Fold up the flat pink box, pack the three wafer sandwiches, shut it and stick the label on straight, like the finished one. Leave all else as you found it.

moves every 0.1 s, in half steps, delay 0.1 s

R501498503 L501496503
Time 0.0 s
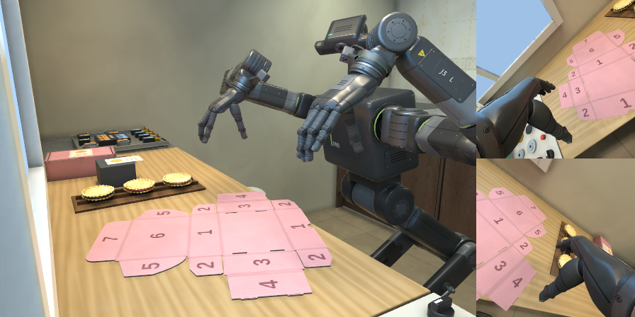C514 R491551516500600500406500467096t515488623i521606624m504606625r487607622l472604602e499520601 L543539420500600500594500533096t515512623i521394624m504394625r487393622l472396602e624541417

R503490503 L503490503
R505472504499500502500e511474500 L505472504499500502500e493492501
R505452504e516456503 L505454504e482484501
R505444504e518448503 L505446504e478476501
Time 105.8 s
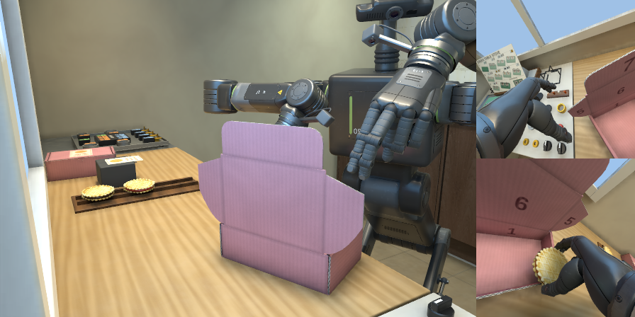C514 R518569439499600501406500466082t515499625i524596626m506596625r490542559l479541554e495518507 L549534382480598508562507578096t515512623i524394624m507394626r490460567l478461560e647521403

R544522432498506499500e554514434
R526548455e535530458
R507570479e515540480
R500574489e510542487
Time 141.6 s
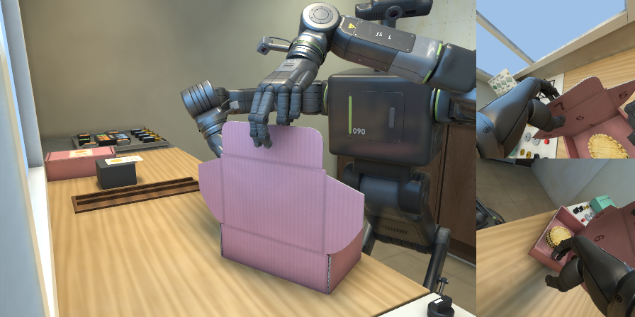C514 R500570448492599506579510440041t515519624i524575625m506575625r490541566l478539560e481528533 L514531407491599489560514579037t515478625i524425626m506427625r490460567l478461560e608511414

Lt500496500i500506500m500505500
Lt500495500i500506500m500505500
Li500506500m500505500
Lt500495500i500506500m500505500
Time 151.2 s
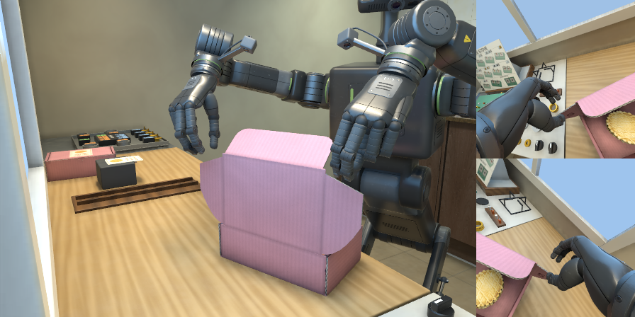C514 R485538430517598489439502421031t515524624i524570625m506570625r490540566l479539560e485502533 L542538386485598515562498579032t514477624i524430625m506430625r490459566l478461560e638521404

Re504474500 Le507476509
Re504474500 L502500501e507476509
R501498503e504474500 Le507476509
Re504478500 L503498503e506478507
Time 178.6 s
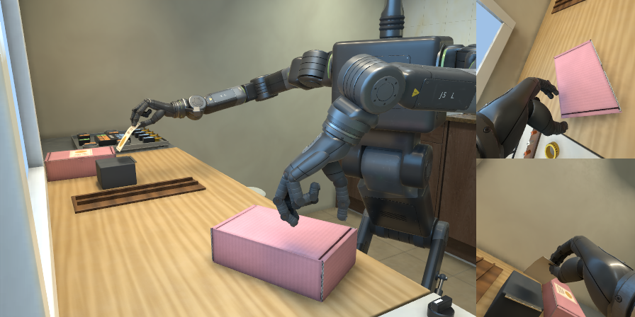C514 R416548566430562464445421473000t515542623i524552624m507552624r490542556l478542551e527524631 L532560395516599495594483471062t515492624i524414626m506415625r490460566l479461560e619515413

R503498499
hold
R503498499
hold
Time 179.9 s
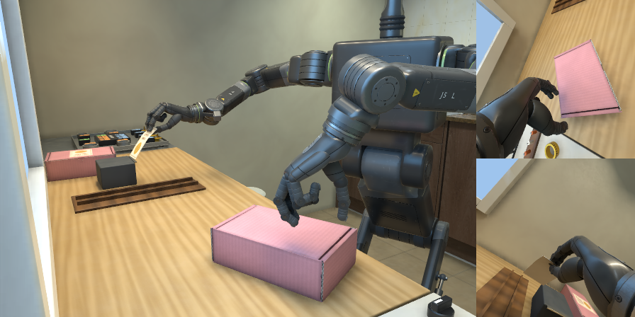C514 R437548538432560458449420469000t515542623i523553624m507552624r490543556l478542551e520515629 L532560395516599495594483471062t515492624i524414626m506415625r490460566l479461560e618515413

R574498403500490500500e443476465
R574498403499490502500e429470448
R575500401497490501500e422472438
R575502401497490501500
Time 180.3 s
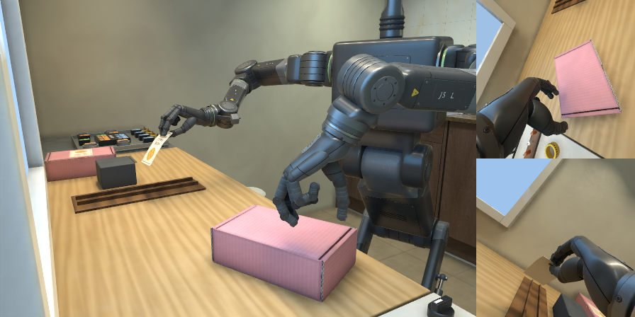C514 R452549519434559453452419466000t515542623i523553624m507552624r490543556l478542551e507510619 L532560395516599495594483471062t515492624i524414626m506415625r490460566l479461560e618515413

R574502403499490502500
R573498405499490502500
R575500406499492502500
R576498404499492502500
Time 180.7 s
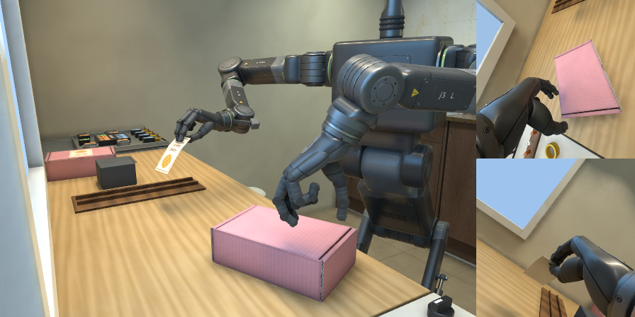C514 R466549500437558448454419464000t515542623i523553624m507552624r490543556l478542551e493509602 L532560395516599495594483471062t515492624i524414626m506415625r490460566l479461560e618515413

R577500402499492502500
R574498403499490502500
R576500404497490501500
R574500408499490502500e478522373
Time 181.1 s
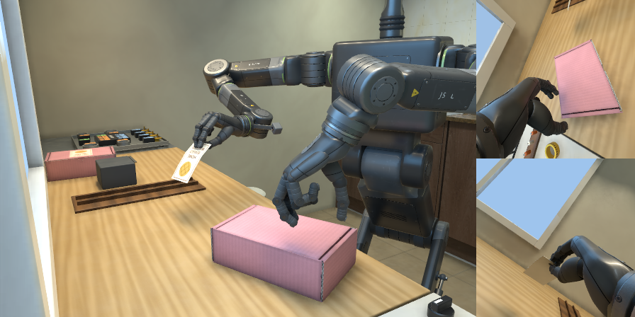C514 R480550480440557444457418461000t515542623i523553624m507552624r490543556l478542551e483513577 L532560394516599495594483471062t515492624i524414626m506415625r490460566l479461560e618515413

R575500406499490502500e487518368
R573498405499490502500e499518371
R576498404497492501500e506520374
R575500406497492501500e517522379
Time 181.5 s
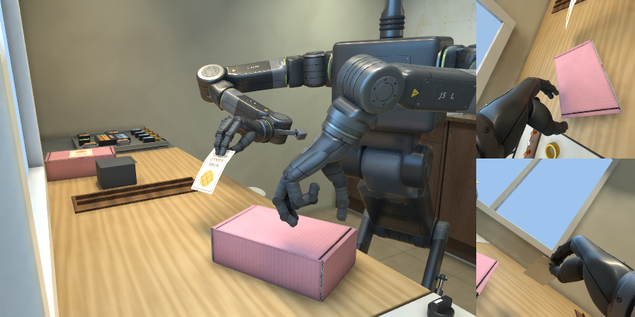C514 R495550461443556440461417459000t515542623i523553624m507552624r490543556l478542551e482516552 L532560394516599495594483471062t515492624i524414626m506415625r490460566l479461560e618515413

R575500406499490502500e526520383
R572500407499490502500e530516393
R575498406499490502500e538516396
R574500408499492502500e544516403
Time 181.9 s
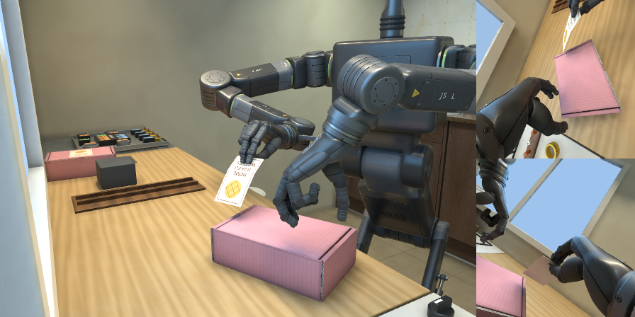C514 R509551442446555436464417458000t515542623i523553624m507552624r490543556l478542551e488520529 L532560394516599495594483471062t515492624i524414626m506415625r490460566l479461560e619515413

R571502411500492500500t501514494m498489493e547516411
R564510421498492499500e547516425 Le496494498
R546528448
R527544477497496501500m500491495
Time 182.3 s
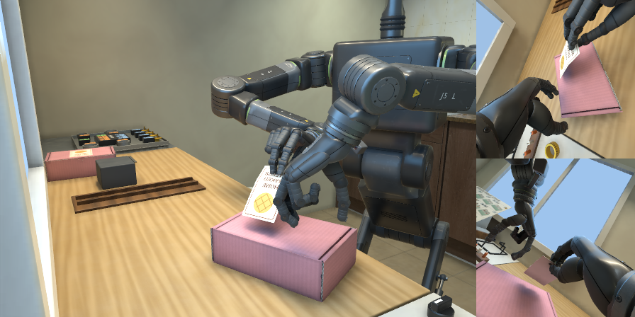C514 R523552425449555434466416457000t515542623i523553624m505551624r490543556l478542551e498524514 L532560394516599495594483471062t515492624i524414626m506415625r490460566l479461560e619514413

R512552503
R509546515
R508536517e506518501
R509528515
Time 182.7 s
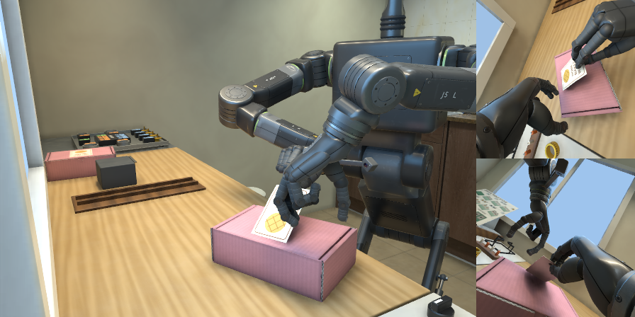C514 R526562424450554433467416457000t515542623i523553624m506551624r490543556l478542551e500530513 L532560394516599495594483471062t515492624i524414626m506415625r490460566l479461560e619514413

R508520512
R507518509
R504510506
hold
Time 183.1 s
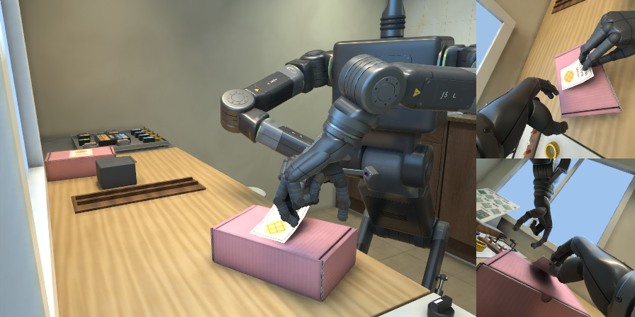C514 R527567426450554433467416457000t515542623i523553624m506551624r490543556l478542551e501533513 L532560394516599495594483471062t515492624i524414626m506415625r490460566l479461560e619514413

hold
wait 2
Rt501513495m500490494
R498498504
hold
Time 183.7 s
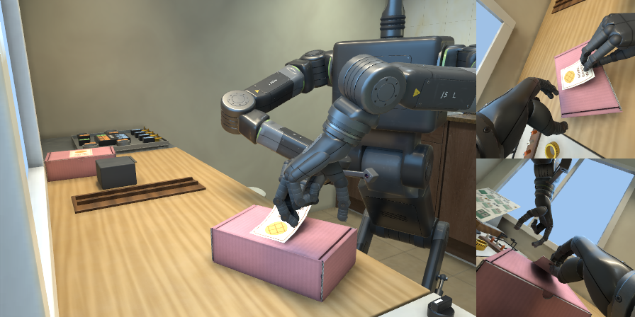C514 R527567426450554433467416457000t515542623i523553624m507551624r490543556l478542551e501533514 L532560394516599495594483471062t515492624i524414626m506415625r490460566l479461560e619514413

Rm497489493
hold
hold
Rm501492496
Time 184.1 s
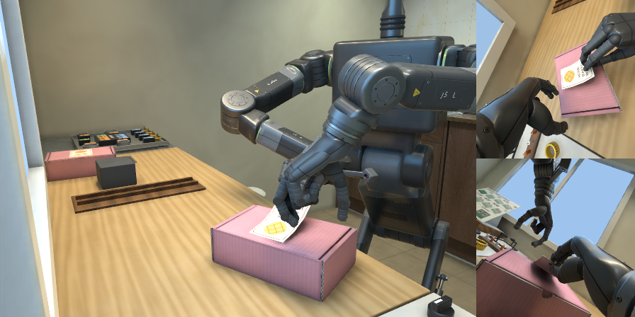C514 R527567426450554433467416457000t514541623i523553624m504551623r490543556l478542551e501533514 L532560394516599495594483471062t515492624i524414626m506415625r490460566l479461560e619514413

R500498504500498500500t503525488i497487494m502488493l501500501 L493504517
R498498504500492500500t504534481i496483491m501483489 L477514543
R498500506500490500500i496482490m500482488 L464524565
R496504505500490500500m501483489 L459526571
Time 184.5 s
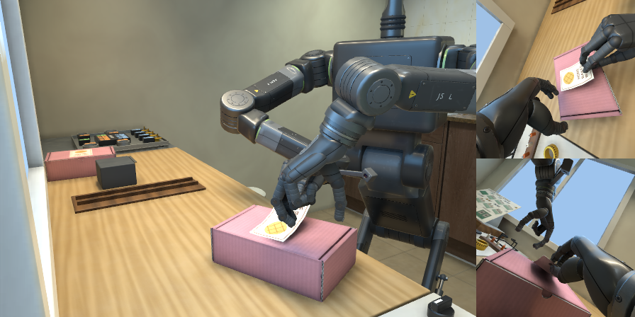C514 R527567426452554431469416456000t515542623i524552624m504551624r490543556l478542551e499532515 L529562399516599495594483471062t515492624i524414626m506415625r490460566l479461560e617516414

R498510504i495485492m499481487 L469530558
R498516504500496500500l500500499 L483538534
R503518503t503534480i495486493m498480486 L494538513
Ri494489494 L501534503
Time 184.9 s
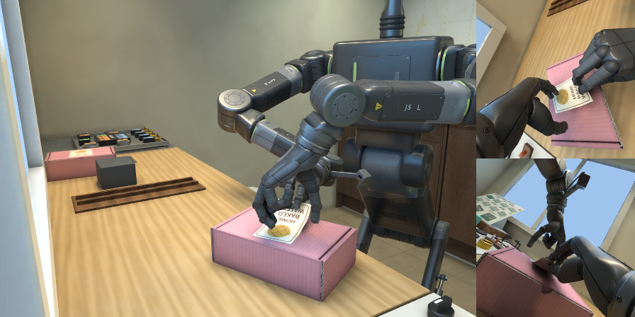C514 R527570427455555429470416454000t516542623i527550624m506551624r490543556l478542551e499533517 L524569409516599495594483471062t515492624i524414626m506415625r490460566l479461560e614520416

R503498499502502501500t501519492i495494498m499489494 L502522501
R499492497503504497500t501500500i499500500m500499500l500500501e499488493
R497492497504504495500t500499500i501500500m499501500 Lm500498500
R498494499503502497500t500498499i501501499m499501499
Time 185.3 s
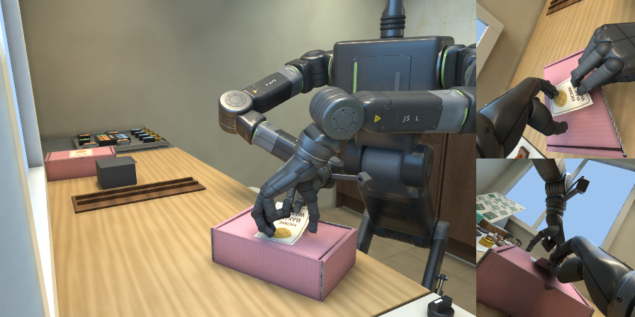C514 R527570427455556431469417453000t516540624i526551624m507552625r490543556l478542551e499532516 L523572409515599495595484471061t515492624i524416625m506416625r490460566l479461560e614521416

Rt499498499i501502499m500502499 Li500498500
Rt500498500i501503500m500502500 Lm501497501
Rt499490501i501510501m500510501r500498503l501498502
Rt499485501i499512501m500512501r500499503l500499503 Li499497500
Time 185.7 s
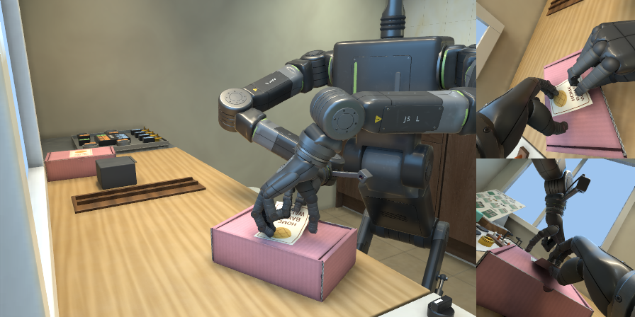C514 R527570427455557432468418452001t516538623i528554624m507555624r490543556l478542551e499532516 L523572409515599495595485471061t515492624i524416625m506416625r490460566l479461560e614521416

Rt499485501i498510501r500498506l501498505 Lm501496501
Rt499489500
R500496500t499494500i497502501m500502500r500500504l500500502 Li499497500
R500492500503502497500t498496500r500500502l500500502
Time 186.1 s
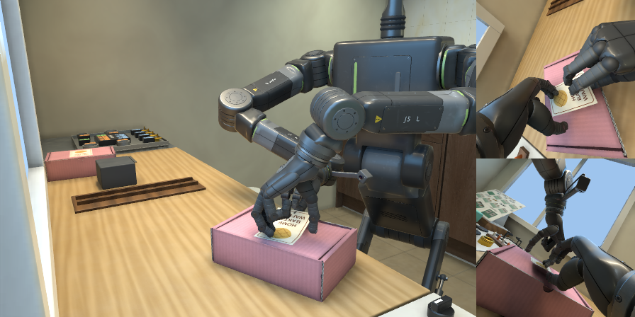C514 R526570426454557432468418453028t516523624i526566625m507566625r490541562l479539556e499532516 L523572409514599495595485471061t515492624i524415625m507416625r490460566l479461560e614521416

R498490499506504496500t498499500i498501500r500500502 Lm500495501
R499488497507504494500t498501501r500500502
R497488497509504495500t499502501r500500502l501500502 Li500498500
R495488496509506493500t499503500r500499501 Lm500495501
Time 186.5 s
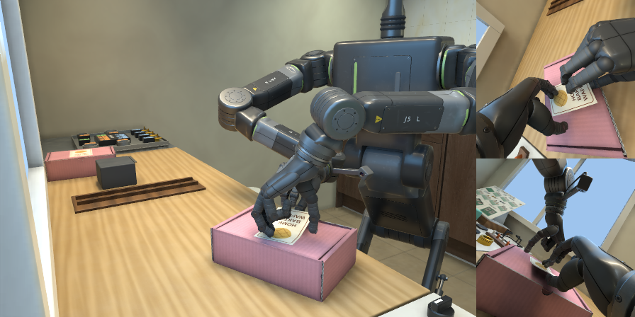C514 R526568426455561435465421450031t514521625i524567625m507567625r490541565l478539558e499530515 L523572409514599495595485471062t515492624i523414625m506415625r490460566l479461560e614521416

R493490495513506490500t499500500i500503500m499503500r500499501
R494492493522504483500t499499500
R492492492532500477500m500503500e488466502 Li501499500m500494501
R492494492538500473500e487460501 Lm500494502
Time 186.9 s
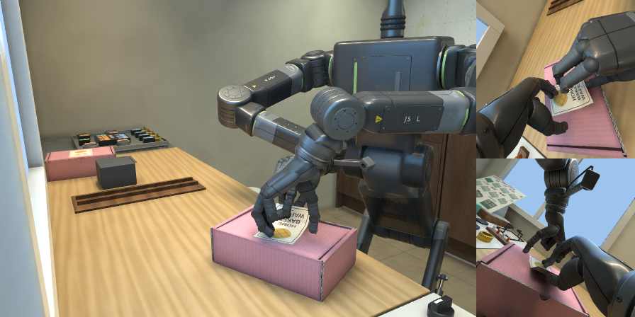C514 R525567425458572444457431443032t514522625i524569625m506569625r490540566l479539560e498527515 L523572409514599495595485471062t515492624i523414625m507415625r490460566l479461560e614521416

R496492498535500474500t500496499i500504500m500504500e488462502
R510490513523500482500m500504500e492476503 Li501500501
R521488528513500490500t500496499i500504500
R530488537507498494500t500495500 Lm499493501
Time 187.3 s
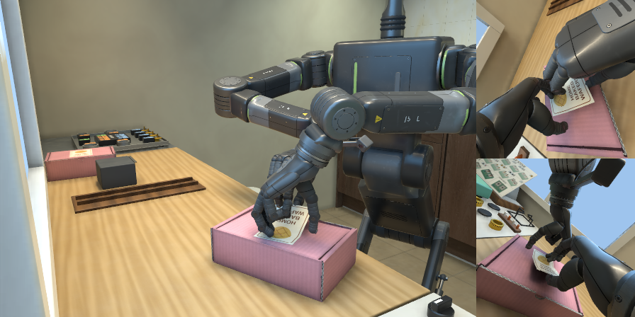C514 R525567426470587460448451431036t515522624i524573625m506573625r490540566l479539560e496521515 L523572409514599495595485471062t515492624i524414626m507416625r490460566l479461560e614521416

R519486536506496496500t500493500 L507512499498498495500m499493501
R486486529503488499500 Li499498500
R445488518497480501500t500495500 Lm499495501
R417492510495474502500t500500501e453474591
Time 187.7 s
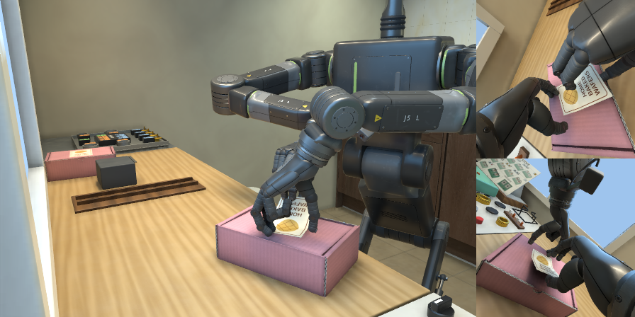C514 R526565432474588461451453427043t515517624i524574625m506574625r490540566l479539560e491520523 L523572409514599495595485471064t515492624i524415626m507412625r490460566l479461560e614521416

R417498506495474502500e462478584 Li499499499m499497501
R434512496497480503500t500503500e478492556 Lm499497501
R458526491497488501500t500502500e492508529 Lm499497501
R481528490t500502500e499512508 L506510496m499497502
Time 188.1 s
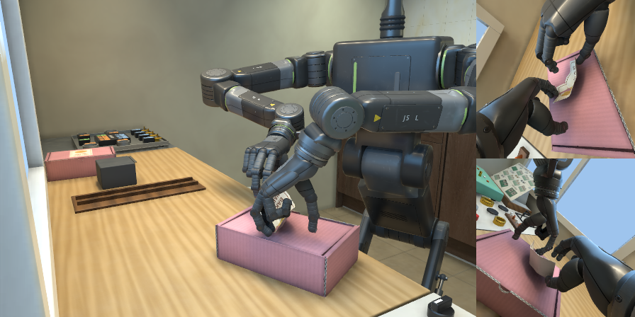C514 R512566432479587455463451421042t515518624i524574625m506574625r490540566l479539560e486517535 L523572409515599495595484471063t515492624i523415625m506413625r490460566l479461560e614521416

R494524493 L505508498i500499500
R502518496t500501500 L507504499e498494499
R503512499 L511502505e505492498
R502506501 L523504518i500501500m500497501e519496491
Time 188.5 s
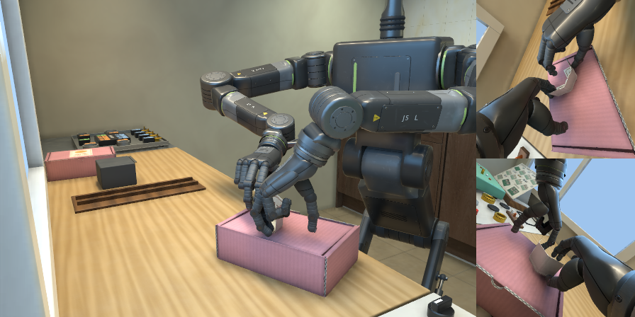C514 R510570430479587455464450421040t515519624i524574625m506574625r490540566l479539560e486519535 L523572409515599495595484471063t515492624i523414625m506413626r490460566l479461560e614520415

L532504533m501499501
L537504542
L537504542m502501500
L535504541
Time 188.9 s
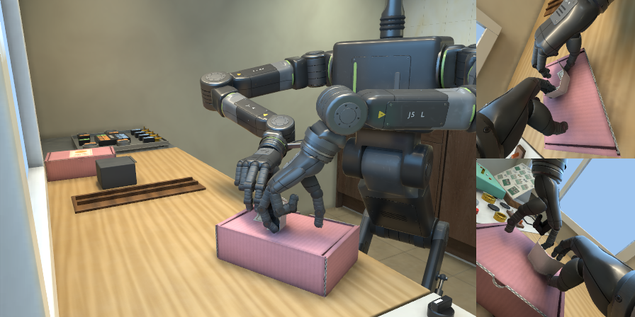C514 R510571430480587455464450421039t515521624i524574625m506574625r490540566l479539560e486519535 L528572415515599494595484472064t515492624i523414625m505412626r490460566l479461560e621521413

Rt500498500 L534502543m501502500
L536502544
R502498501 L532494538
R502486501t500497500 L521470522
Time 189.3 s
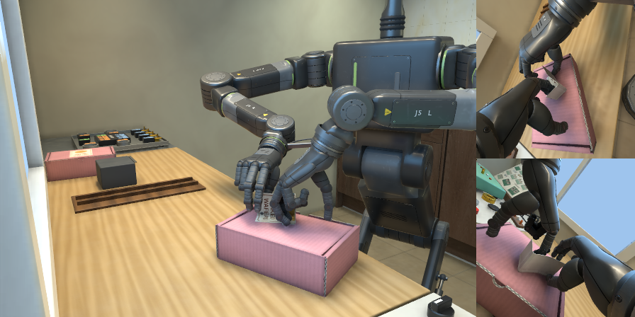C514 R510571430480587455464450421039t515520624i524574625m506574625r490540566l479539560e486519535 L534572423516599494594483472063t515492624i523414625m506414626r490460566l479461560e627521411

R499470502t500492500i500504500m500505500 L514448504t500504500i501497500m500497499
R495456507t500486500i500510500m500510500 L521448487t500509500i501491500m500491499e519472491
R488454512t501480499i500514500m500515500 L532464477t500514500i500489501m500486499e531478489
R479464519t501476498i500517500m500517500 L541474470t500516499i500488501m500484500e535482489
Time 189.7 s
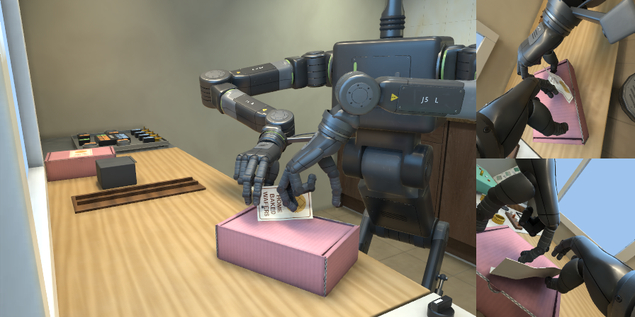C514 R509565431479587455464450421056t515510624i524581625m506581625r490540566l479539560e485516537 L538564423516598494594483472075t515498624i524408625m507408625r490460566l479461560e631517409

R470474524t501474496i500517500m500517500 L542476468t500512499i499492500m500488500
R466482529t501479495i500516499m500517500 L543478466i500492499
R464482528 L541478465
R466482529i500505499e492482538 L542478468
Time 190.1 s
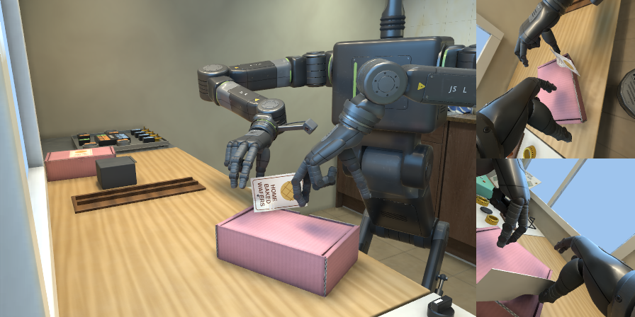C514 R503560436479587455464450421096t516480620i524603625m507603625r490540566l479539560e483513545 L546560416516599495594483472096t515512623i524395625m507394625r490460566l479461560e639515407

R466482529t500500499e494482539 L542478468
R467482527t500504501e494482539 L542478468
R467480527t502507503 L537480470
R469484526t499508503 L522490483
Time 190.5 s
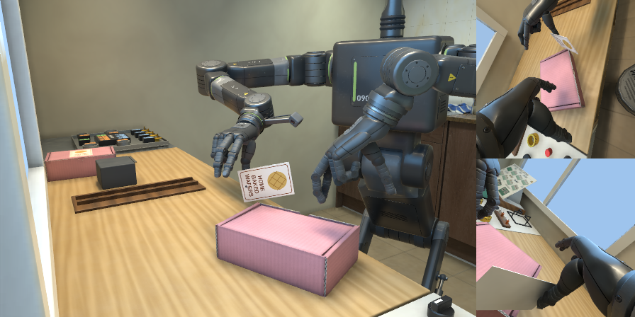C514 R496557441479587455464450421096t516480619i524606624m507606625r490540566l479539560e482509553 L554556410516598495594483472096t515512623i524395625m507394625r490460566l479461560e646513407

R473484523t501508503 L509494495
R480490516t499506502
R490494509t501504501
Rt499502501
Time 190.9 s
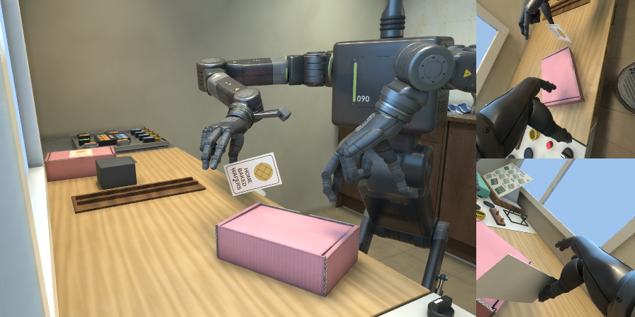C514 R491555445480587455464450421096t517489623i524606624m507606625r490540566l479539560e481508558 L556555408517598495594483472096t515512623i524395625m507394625r490460566l479461560e647513407

Rt502500500
Rt499500500
Rt502499499
hold
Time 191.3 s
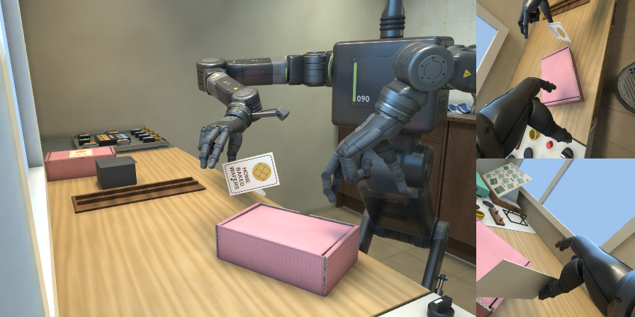C514 R491555445479587455464450421096t517490623i524606624m507606625r490540566l479539560e481508558 L556555408517598495594482472096t515512623i524395625m507394625r490460566l479461560e647513407

Rt499499500
Rt500499500
Rt498499500 L501496503
Rt502499499
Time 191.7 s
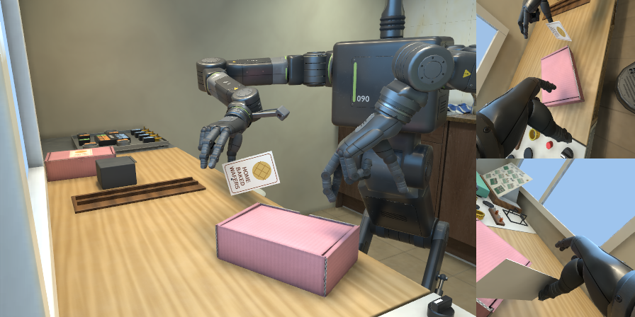C514 R491555445479587455464450421096t517489622i524606624m507606625r490540566l479539560e481508558 L556555408517598495594482472096t515512623i524395625m507394625r490460566l479461560e647513407

Rt500499499
Rt501499500
Rt497500500
Rt500500501
